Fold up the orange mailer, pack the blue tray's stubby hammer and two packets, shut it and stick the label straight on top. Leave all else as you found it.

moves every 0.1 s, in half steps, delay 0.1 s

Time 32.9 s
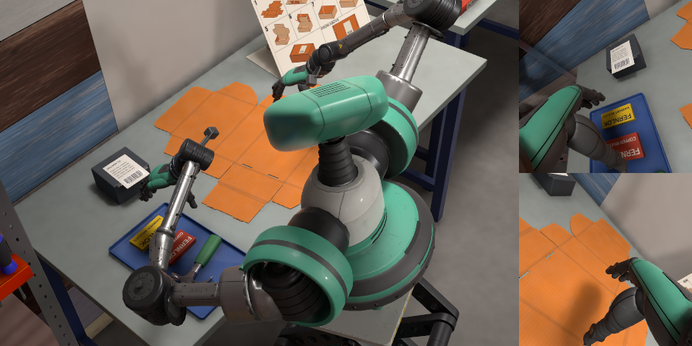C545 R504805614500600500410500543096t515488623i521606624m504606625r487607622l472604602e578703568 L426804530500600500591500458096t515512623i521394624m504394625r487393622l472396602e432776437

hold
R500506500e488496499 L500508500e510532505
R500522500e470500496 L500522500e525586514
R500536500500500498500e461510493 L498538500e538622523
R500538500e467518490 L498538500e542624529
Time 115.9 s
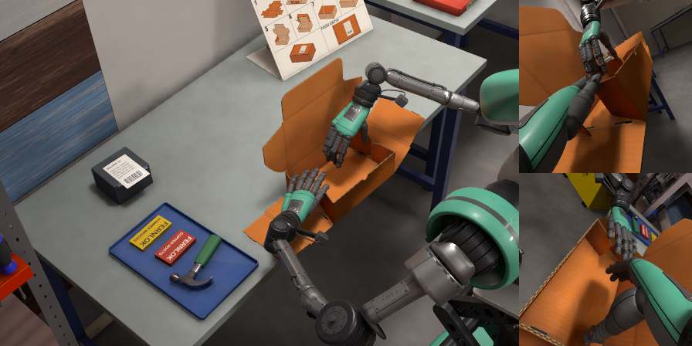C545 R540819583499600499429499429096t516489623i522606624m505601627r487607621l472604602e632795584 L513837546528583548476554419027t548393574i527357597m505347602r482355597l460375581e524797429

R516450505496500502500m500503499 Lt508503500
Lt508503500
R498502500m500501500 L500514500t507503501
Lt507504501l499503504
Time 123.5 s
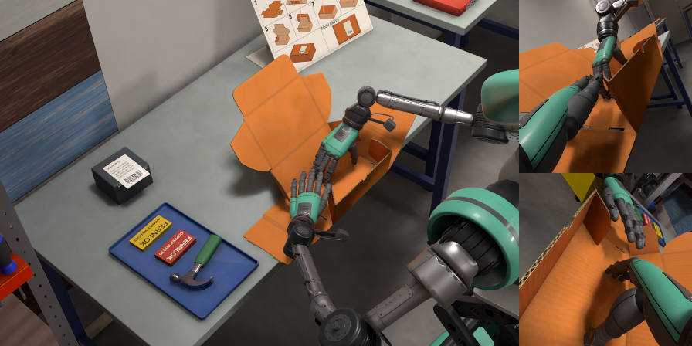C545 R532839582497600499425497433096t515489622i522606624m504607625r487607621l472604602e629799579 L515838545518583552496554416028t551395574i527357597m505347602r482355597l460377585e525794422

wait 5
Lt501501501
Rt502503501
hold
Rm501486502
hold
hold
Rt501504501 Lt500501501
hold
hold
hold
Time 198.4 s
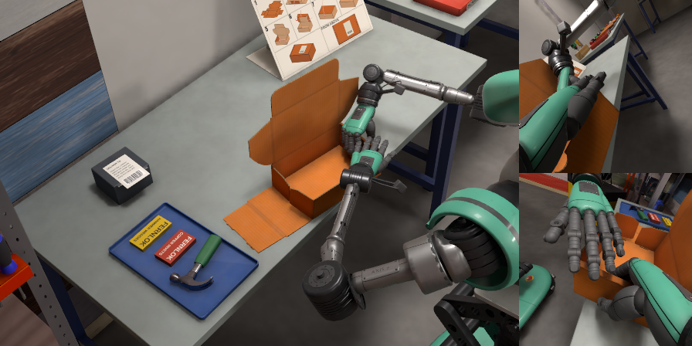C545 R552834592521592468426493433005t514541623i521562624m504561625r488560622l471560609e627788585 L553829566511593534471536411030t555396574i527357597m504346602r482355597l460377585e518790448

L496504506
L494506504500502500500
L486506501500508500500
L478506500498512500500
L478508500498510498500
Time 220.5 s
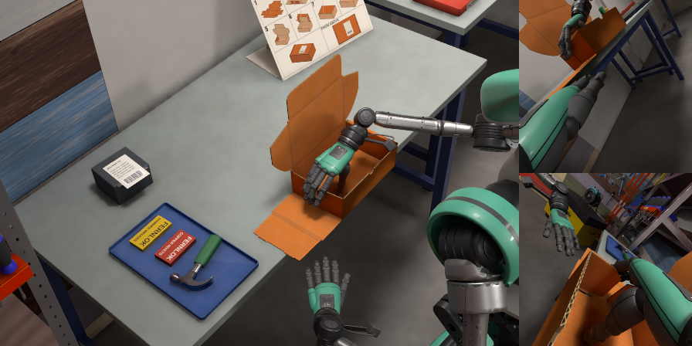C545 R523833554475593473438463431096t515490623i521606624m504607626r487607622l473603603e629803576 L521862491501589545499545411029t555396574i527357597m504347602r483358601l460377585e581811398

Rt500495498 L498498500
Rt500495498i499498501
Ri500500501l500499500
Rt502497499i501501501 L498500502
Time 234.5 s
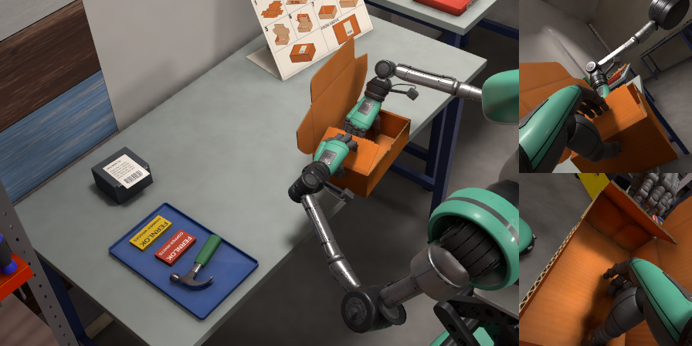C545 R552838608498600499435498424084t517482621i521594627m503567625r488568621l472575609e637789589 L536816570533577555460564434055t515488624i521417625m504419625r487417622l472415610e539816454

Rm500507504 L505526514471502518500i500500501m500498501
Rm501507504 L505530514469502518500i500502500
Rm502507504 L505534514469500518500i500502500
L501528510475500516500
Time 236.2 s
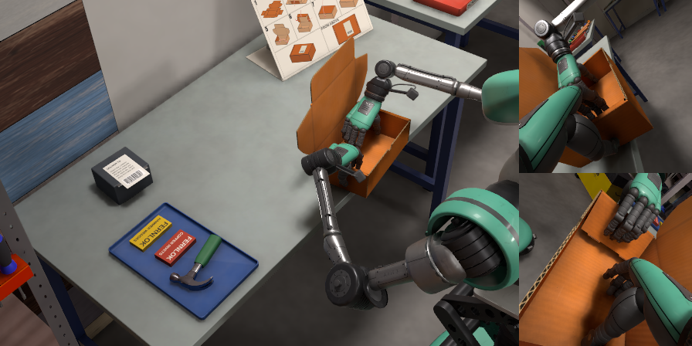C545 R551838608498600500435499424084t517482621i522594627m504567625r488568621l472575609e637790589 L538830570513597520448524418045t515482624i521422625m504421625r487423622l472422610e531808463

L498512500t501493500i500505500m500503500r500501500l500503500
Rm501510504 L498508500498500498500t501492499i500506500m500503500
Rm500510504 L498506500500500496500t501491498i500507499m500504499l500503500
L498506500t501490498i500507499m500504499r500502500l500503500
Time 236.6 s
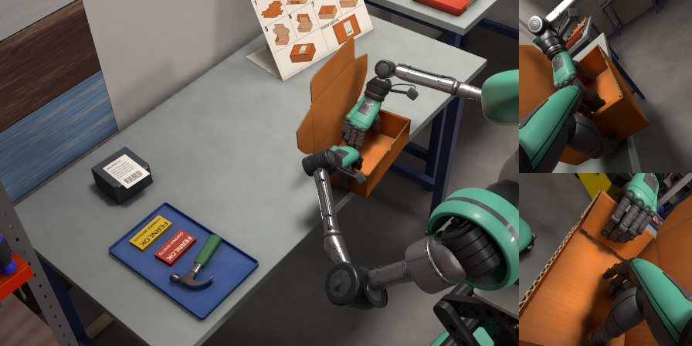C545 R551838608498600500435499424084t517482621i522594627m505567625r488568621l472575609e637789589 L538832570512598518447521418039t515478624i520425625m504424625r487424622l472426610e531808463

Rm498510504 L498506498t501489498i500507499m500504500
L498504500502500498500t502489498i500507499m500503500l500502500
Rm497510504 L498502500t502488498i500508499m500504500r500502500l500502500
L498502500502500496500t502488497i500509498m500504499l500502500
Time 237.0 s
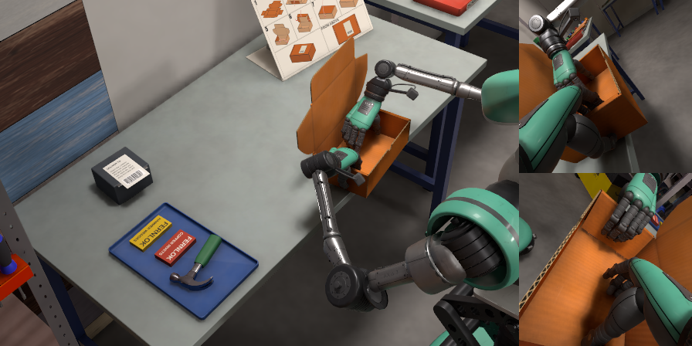C545 R551838608498600500435499424084t517482621i522594627m504567625r488568621l472575609e637790589 L538832569513597519448523418031t514474623i520429625m504428625r487426622l472429610e531808462

L498502502t502487497i500509498m500504499r500502500l501502500
Rm499511504 L498502502t503486497i500509498m500504499r500502500l501503500
Rm500511504 L498500502502500498500t503486497i500508498r500503500
Rm501511504 L498500500502500496500t503485496i500510497m500504499
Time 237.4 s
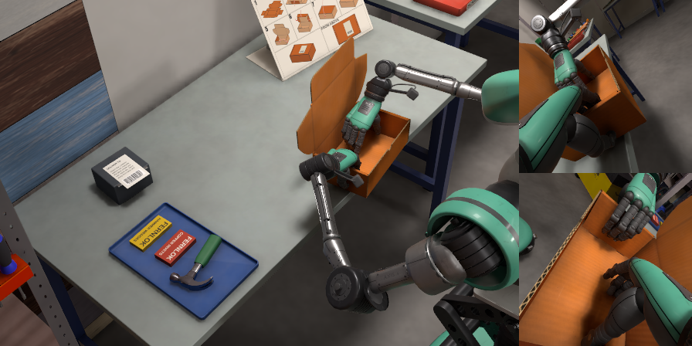C545 R552838608498600500435499424084t517482621i521594627m503567625r488568621l472575609e637790589 L538833568514597519448524418023t514470623i520433625m504432624r487428622l473431610e531808461

Rm502511504 L498500502t503484495i500511497m500504499r500503499l500502500
Rm502510504 L496502500t503483495i500512497m500505499r500503499
L496500500502500498500t503482495i500513497m500506499
Rm500509504 L496500498t503481493l500502499
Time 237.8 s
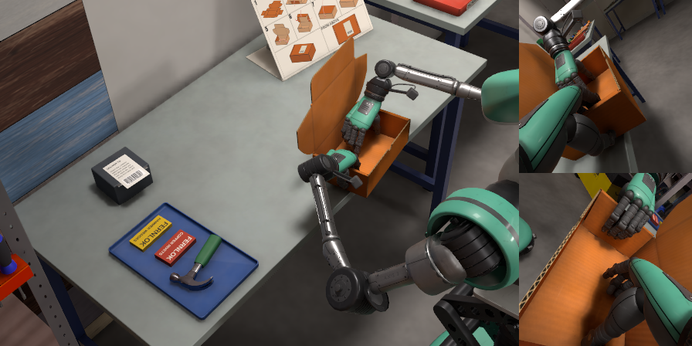C545 R551838608498600500435499424085t517482621i523594627m505568625r488568621l472575609e637789589 L537832568516597520448525418021t515469623i521433625m504432624r488431621l473433610e531809460

Rm499508504 L496502498502500496500t503479493i499515496m500507498r500502500
Rm498507504 Lt503479492i499515495m500507498l500502499
Rm497506504 L496502500t503478492i499515495m500507498r500502500
Rm497506503 L496500500t504477491i500514495m500506498r500502500
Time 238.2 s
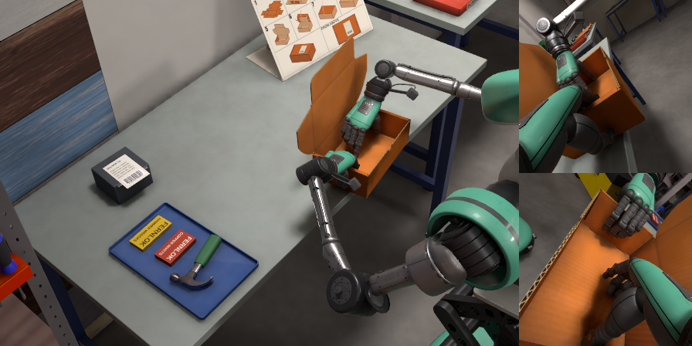C545 R551838608498600500435499424084t517482621i522594627m504568625r488568621l472575609e637789589 L537832567517596521449527419014t515466623i521437624m504436624r488433621l473435609e531809459

Lt504477491i500513496m500505499
Rm499506503 Lt504476490i500514495m500506499r500502500
Rm500506504 Lt504475489i499515495m500506498r500502500
Rm501506504 Lt504473488i499516494m500507498r500502500
Rm502506504 L498500502502500498500t505472487i499517493m501508497r500502500
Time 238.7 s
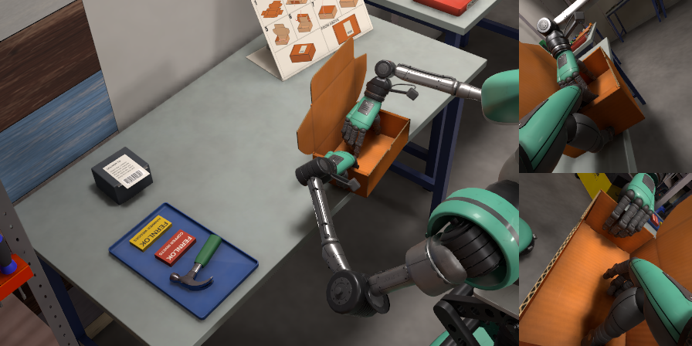C545 R551838608498600499435498424084t517482621i522594627m503567625r488568621l472575609e637790589 L537832567517596521449527419009t515463623i521440624m504439624r488436621l473435609e531809459

Rm503507503 L496500500506500496500t505471486i499518493r500503500
L496498500508500495500t505470485i499518493m501508497
Rm501508503 L494494500508500493500t505470485r500503499l500501500
Rm500508504 L494494500508498493500t505469484i498517493m500507498r500503499
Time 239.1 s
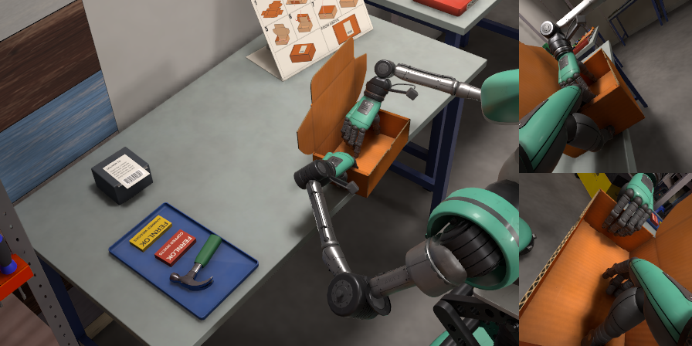C545 R551838608498600500435498424084t517482621i523594627m505568625r488568621l472575609e637789589 L536832566520595524449531420005t516462623i522443624m505442623r488439621l473435609e532810458

Rm498506504 L494492500510498493500t505467483i497518492m500507497
Rm497505503 L494492500502498496500t505465482m500507497
Rm496503503 L494494504488500501500
Rm497502503 L496494506482500503500
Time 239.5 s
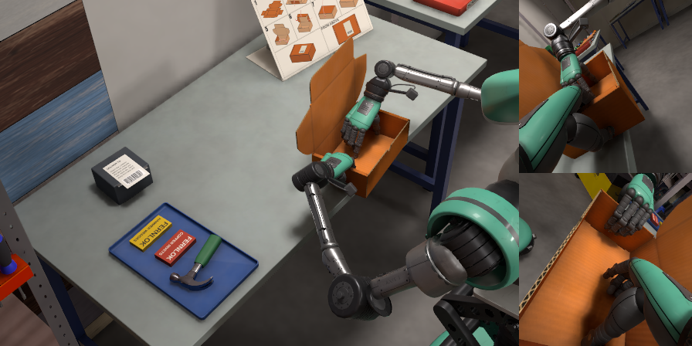C545 R551838608498600500435499424085t517482621i522595627m504568625r488568621l472575609e637790589 L536832566521595524449532420004t514462623i517443624m504443624r487441620l472434609e532810457

Rm498501503 L498494504490498501500
Rm500501503 Lt507465481i503520491m500510495r501502500l500501500
Rm502501503
Rm504502503
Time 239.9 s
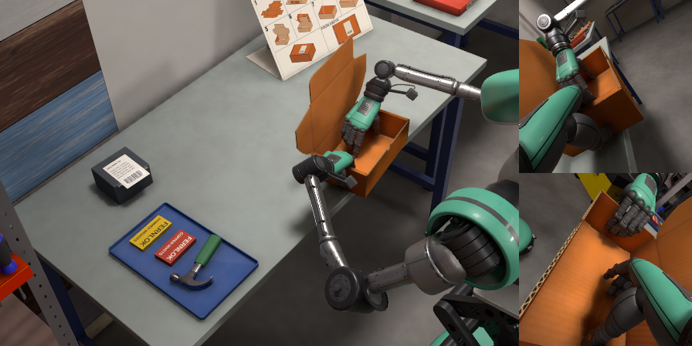C545 R551838608498600500435498424084t517482621i521594627m503567625r488568621l472575609e637790589 L536832566520596518449525418004t514461623i519443624m504442624r488440621l473436609e531808460

Rm504503503 Li500521491m501511495r500504499l499501500
Rm504503503
Rm502504503 L498496504494500496500t505471486i499516493m501509496r500503499
Rm500505503 L496498506481502491500t504475489i498514495m500507497l500501500
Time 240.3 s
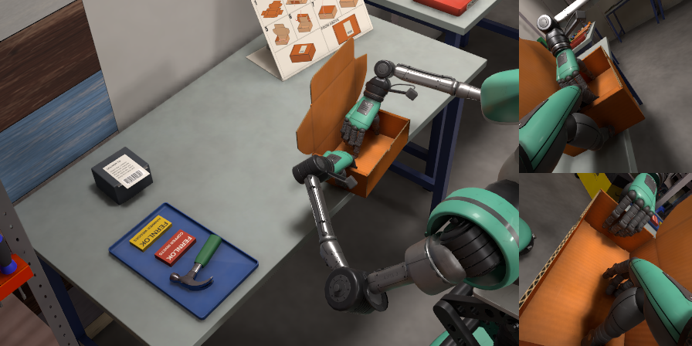C545 R551838608498600500435498424084t517482621i523594627m506566625r488568621l472575609e637789589 L536832566520596518449526418004t515462623i523443625m504443624r488441621l472436609e531808460

Rm497506503 L495500508471504486500t503478491i498512495r500501500
Rm495507503 L495502508469504484500t503480492i499511496m500506498
Rm495508504 L497504508469504484500t503481493i499509496m500505498
Rm494508504 L497504508467504486500t503482494
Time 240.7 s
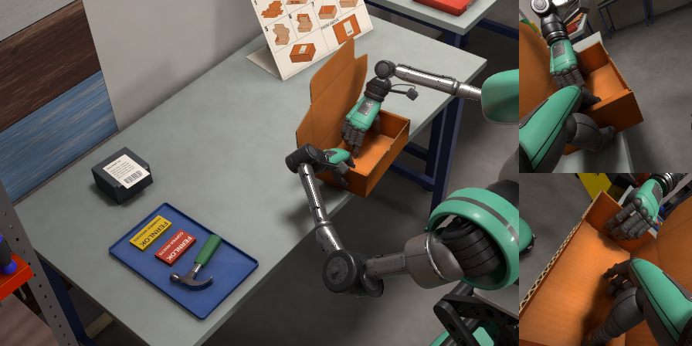C545 R551838608498600500435499424084t517482621i521595627m504567625r488568621l472575609e637790589 L536832567529596499449514415005t515463624i521444625m504443624r488442621l472437609e529804469

Rm496508504 L496504506473502490500t503483494i499508497m500504499
Rm499508504 L496504504t503484494
Rm503508504 L496504502496500498500m501503499
Rm504508504 Lt503485494i500508497
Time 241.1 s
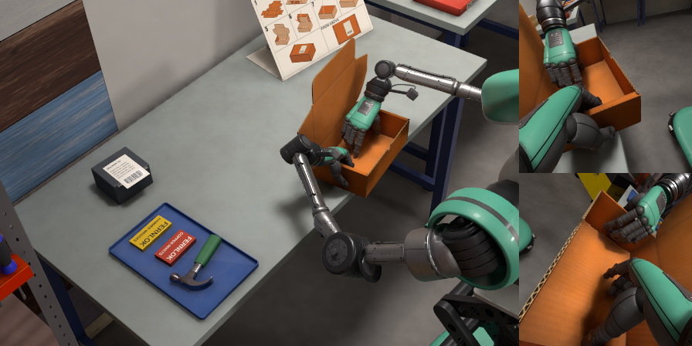C545 R551838608498600500435499424084t517482621i521595627m501567625r488568621l472575609e637790589 L535832567534593485448505415005t515463624i521443625m504443624r488442621l472437609e530800477

Rm505508504
Rm505507504 L498506502498500496500
L500512502495500492500
Rm501507504 L500520502493500490500
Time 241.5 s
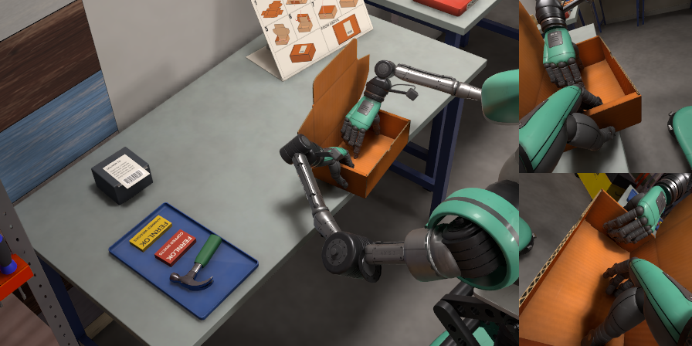C545 R551838608498600500435499424085t517482621i523595627m506567625r488568621l472575609e637790589 L535832567534593484447505415005t515463624i521444625m505443624r488442621l472437609e530800477

Rm498507504 L502526502491500489500t503485495i499506498
Rm495506504 L502532502491498487500
L502538500489498485500t502483494i499507498m500502500
Rm495507503 L502540500487498485500
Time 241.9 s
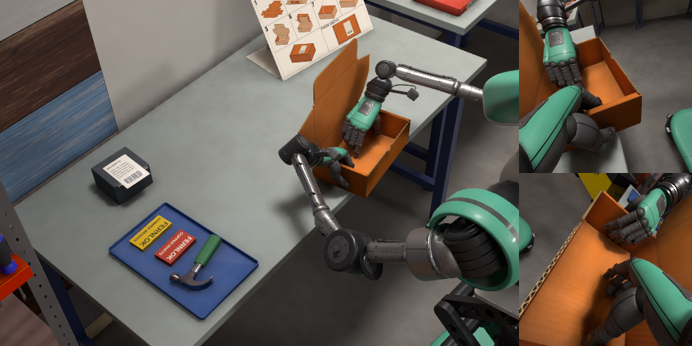C545 R552838608498600500434499424084t517482621i521594627m504566625r488568621l472575609e637790589 L536833567537592484447506415005t515464624i521444625m505444624r488442621l472437609e530799479

Rm495508503
Rm497510503 L500540498
Rm501512504 L500540496i500507497
Rm504513504
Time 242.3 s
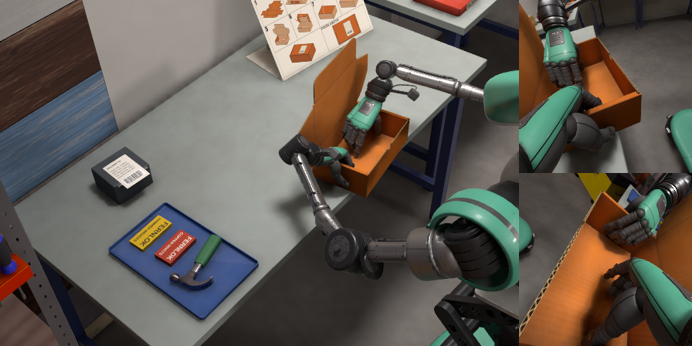C545 R552838608498600500434499425084t517482621i520595627m501566625r488568621l472575609e637790589 L536833568537592484447506415005t515463624i521444625m504444624r488442621l472437609e531799480

R500522502i501498500m501507502 L500532498489498489500
R500510500m502507502 L498518502493500492500
R500500502502498494500m502505502 L498508504500500498500
R503494508500496496500i501498501m501503501 L498502504506498504500
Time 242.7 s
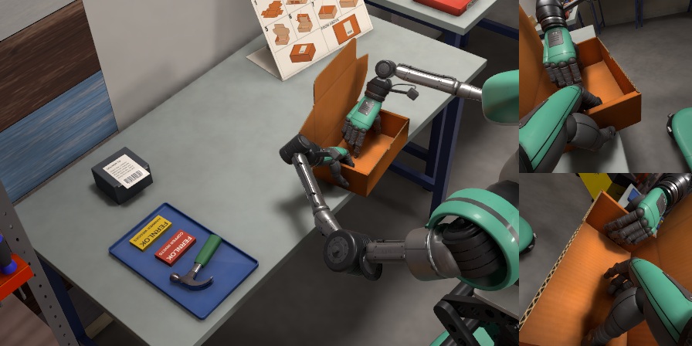C545 R552838608499600500434500425085t517482621i521595627m504569625r488568621l472575609e637790589 L536833568535592484447506416005t516463624i521443625m504443624r488442621l472437609e530799479

R505490510500494498500 L500498502511496507500
R505490510500492500500 L504496500515494513500
R503492508 L504496498513494511500i499509497m500504498
L502498498506498506500
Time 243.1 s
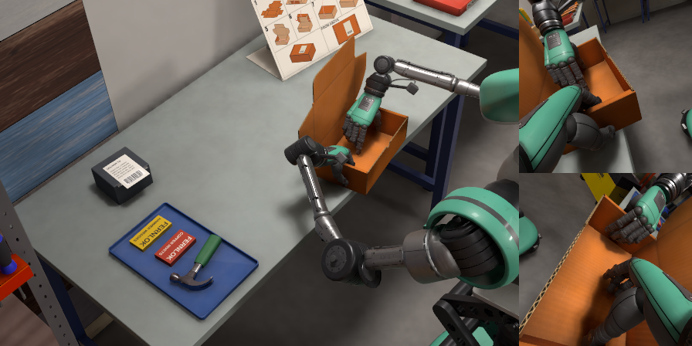C545 R553836610500600500438500422085t517483621i522593628m505571626r488568621l472575609e636788590 L536832569527596494448509415005t516462624i521442625m504442625r488441621l472437609e530802474

R500500502500498500500
hold
hold
hold
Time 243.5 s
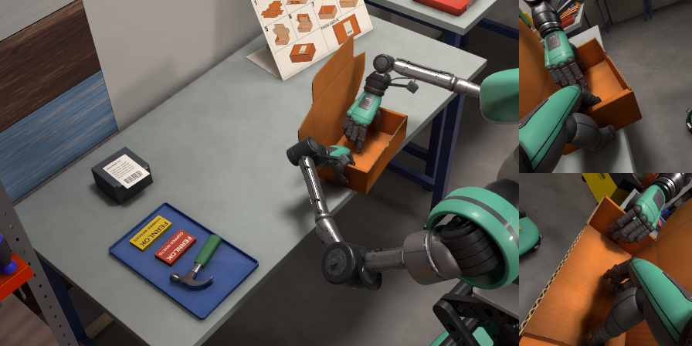C545 R553836611500600500438500421084t517484621i522593628m505571626r488568621l472575609e635787590 L536832569526596495449510415005t516461624i521442625m504442625r488441621l472437609e530803472

Lt501487495i499510496m500506497
hold
L504500498
hold
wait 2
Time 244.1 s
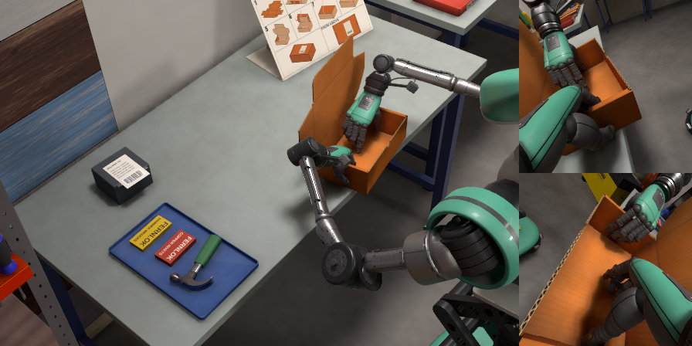C545 R553836611500600500438500421084t517484621i522593628m505571626r488568621l472575609e635787590 L536832569526596495449510415005t515461624i521442625m504442625r488441621l472437609e530803472

R494500476500514500500 L477502484502512500500
R489500453500526500500 L452502469502526500500
R486500439500532500500e546524505 L439500464500532500500
R486500443500530500500 L443498466500530500500
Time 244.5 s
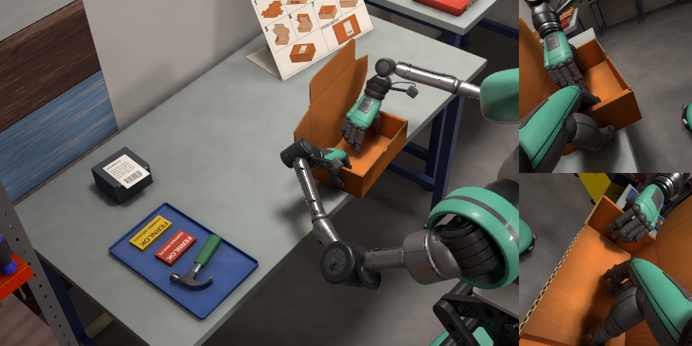C545 R551836606500600500432500427084t517483621i522593628m505571626r488568621l472575609e640790590 L531833565526596494441510420005t515462624i520442625m504442625r488441621l472437609e528801473

R491500463498520500500 L464498479500518500500
hold
hold
L500500500
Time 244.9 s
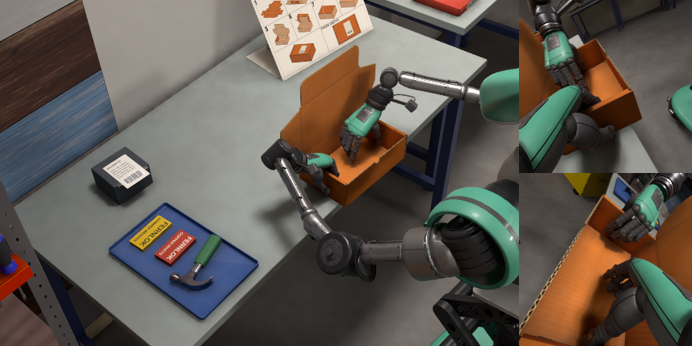C545 R549836598500600500422500438084t517483621i522593628m505572626r488568621l472575609e645793590 L523832561525596491431511429005t515462624i520442625m504442625r488441621l472437609e527797475

hold
hold
B501500500
B505502501
B510504502
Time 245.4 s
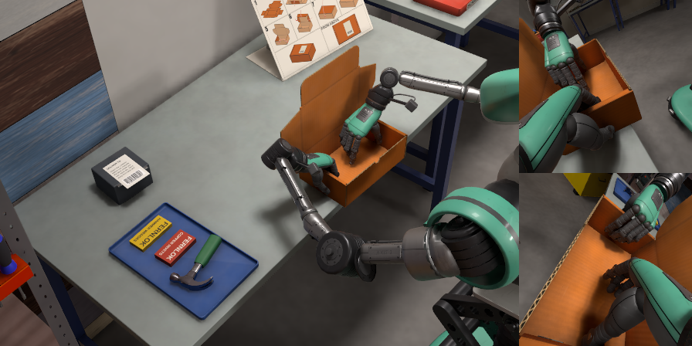C545 R549836598500600499422500438084t517483621i522593628m505572626r488568621l472575609e645793590 L523832561524596490431510429005t515462624i520442625m504442625r488441621l472437609e527797476

B515507503
B520509503
B525511504
B529512505
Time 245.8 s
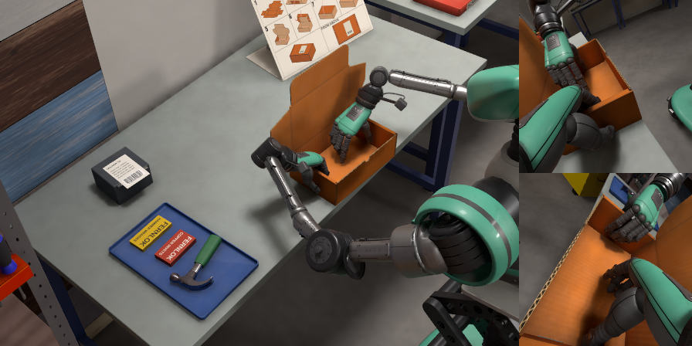C545 R541836600500600499422499437084t517483621i522593628m505572626r488568621l472575609e638793593 L515832563524597491431510428005t515462624i520442625m504442625r488441621l472437609e521797477

B532514505
B534515505
B536516506
B537517507
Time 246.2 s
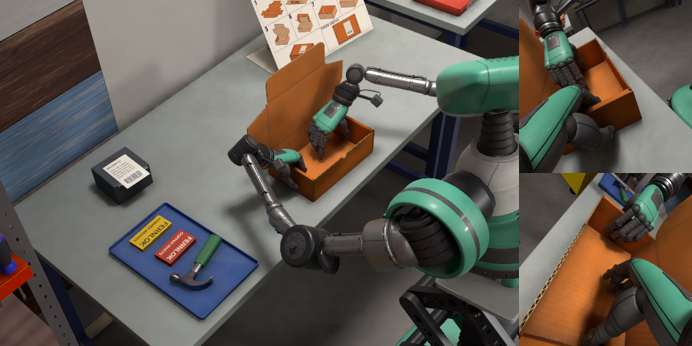C545 R525836604500600499423500436084t517483621i522593628m505572626r488568621l472575609e623793598 L500832566525596491433510427005t515462624i520442625m504442625r488441621l472437609e507797481

B538517507
B538516506
B537516506
B534515506
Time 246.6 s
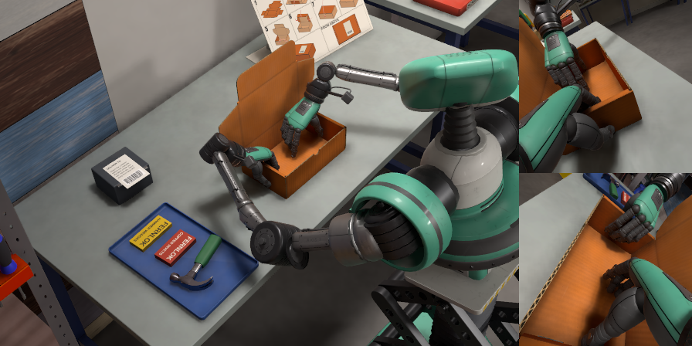C545 R506836608500600499424500435084t517483621i522593628m505572626r488568621l472575609e604793604 L482832570525596491434510426005t515462624i520442625m504442625r488441621l472437609e491797484

B532514506
B529513505
B525511504
Lt502488496m500507497 B521509503
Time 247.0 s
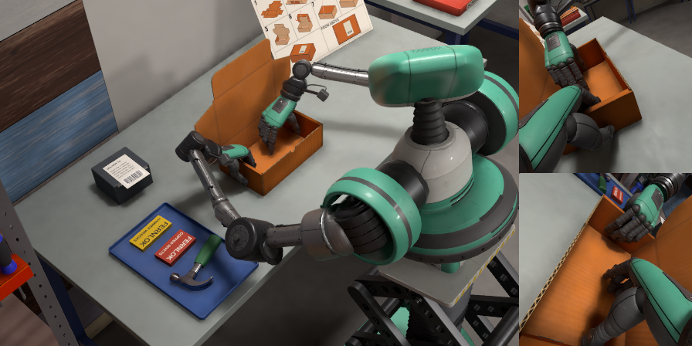C545 R490836612500600499425500433084t517484621i522593628m505572626r488568621l472575609e588793609 L467832573525596492435510425005t515462624i520442625m504442625r488441621l472437609e477797487

B516507503
B511505502
L502498498500500500500 B505502501
hold
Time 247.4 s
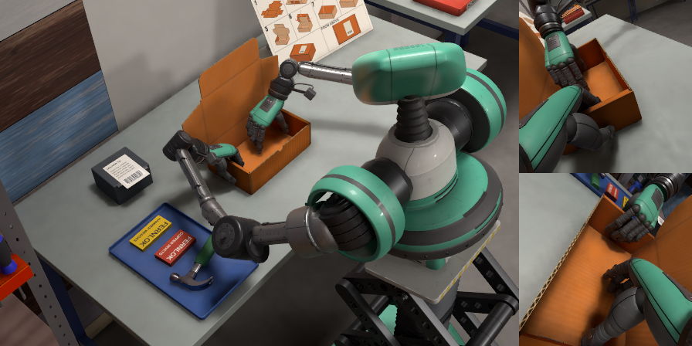C545 R483836613500600499426500433084t517484621i522593628m505572626r488568621l472575609e579793611 L460832574525596492436511424005t515462624i520442625m504442625r488441621l472437609e469797489

hold
Lt501491497i500506498m501505497
Lt500497499i500502499m500501499r500501500
Lt500501500i500499500m500499500r500499500l500499500
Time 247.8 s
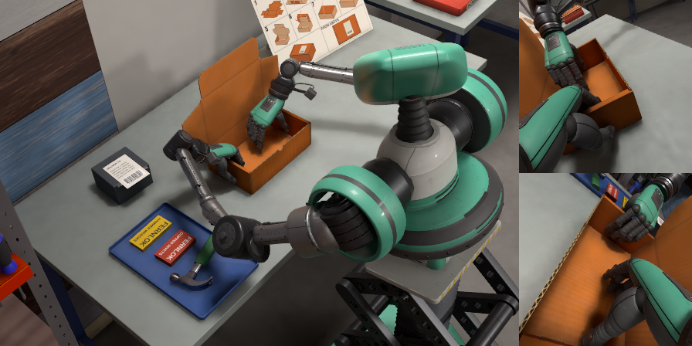C545 R484836613500600499426499433084t517484621i522593628m505572626r488568621l472575609e579793611 L460832574525596492436510424005t515462624i521442625m504442625r488441621l472437609e469797489

L500498500t500501500i500499500m500499500r500498500l500498500
Lt500502500i500498500m500498500r500497500l500497500
Lt500503500i500498500m500498500r500497500l500497500
Lt500507500i500494500m500494500r500494500l500494500
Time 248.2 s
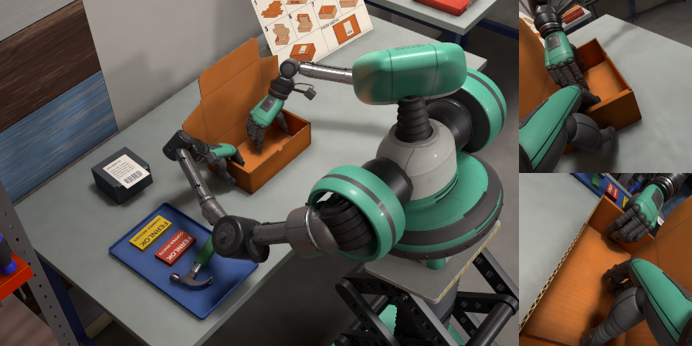C545 R483836613500600499426499433084t517483621i522593628m505572626r488568621l472575609e579793611 L460832574525596492436510424009t515464624i521439625m504440625r488439621l472435609e469797489

Lt500513501i500488500m500491500r500492500l500489501
Lt500517501i500489500m500489500r500486500l500485501
R500494498t498513504i499507498m499508500r500512500l500507500 L500494498t500502500i500499500m500498500r500497501l500499500
R496458498502496500500t498519504i499501498 L500462496507494510500t500502500i500499500m500498500r500496500l500498500
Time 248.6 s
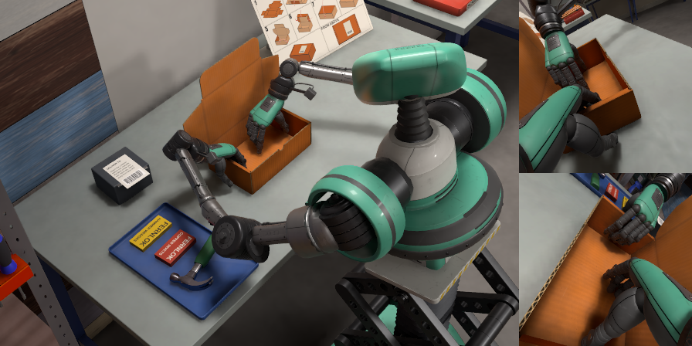C545 R483836613500600499426500433086t517482621i522593628m504572626r488569621l472575609e579793611 L460832574525596492436510424034t515478625i521428625m504429625r488428621l472422610e469797489

R492416497502492500500t498522503i500496498m500507499 L500422494512488521500t500505500i500494500m500494500r500494500l500495500
R490392495502490500500i500492499m500502499 L499402490514486527500t500513500i500486500m500487500r500487500l500486500
R494396494502490498500t500510499i500491499 L499404486514484525500t500517500i500483500m500483500r500485500l500484498
R510420505502496500500t500510500i500489500 L490432479509478519500t500517500i500484500m500484500r500484500l501487497
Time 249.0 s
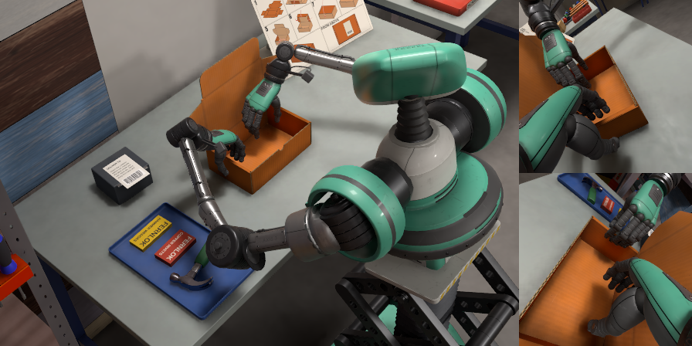C545 R482819612500600501430501429065t515505625i521590626m504579625r488580621l473582609e576787613 L459817573511599501441507420048t515484625i521420626m504421626r488419622l472414610e466796482

R529446518500506502500i500496500m500498500 L482464467505470512500i500490500r500490500
R544466529498514504500t500502500i500499500m500500501 L475488458500464504500r500495500l500499499
R550476530496516504500t500501500i500499500m501500500 L473498454498462500500
R554480530496516504500t501514498i500491499m500497499e565496517 L470502452498462498500
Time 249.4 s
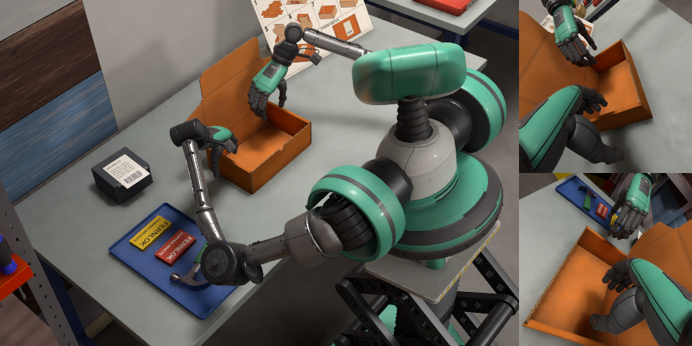C545 R488808616498600501426499432054t515512624i521584625m504579626r488580621l473582609e580784616 L455810566502600506460506409075t515498625i521408626m504408626r488407622l473407608e464796470

R554482530496516504500t500501500i500498500m500501500 L470502452498462500500
R554482530496516504500t500499500i500499500 L470502452498462500500
R552482530496516504500t499494501 L470502452498462500500
R552480530496516504500 L470502452498462500500
